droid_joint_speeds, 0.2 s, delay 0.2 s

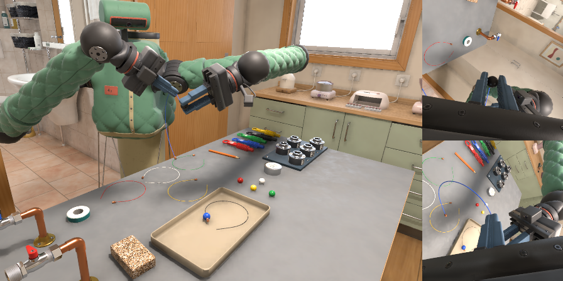R joints 78 -1 -53 82 -71 84 61, 680 335 312, -45 68 -58, -14 59 80, 0. L joints -36 105 41 110 153 -41 49, 738 379 290, 41 -81 -43, 44 -23 86, 19. Torso joints 514. Camera 1426 464 459, -94 -3 -35, -4 100 4

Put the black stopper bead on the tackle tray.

[0.00, 0.00, 0.00, 0.00, 0.00, 0.00, 0.00, 1.00, 0.00, 0.00, 0.00, 0.00, 0.00, 0.00, 0.00, 1.00, 0.000]
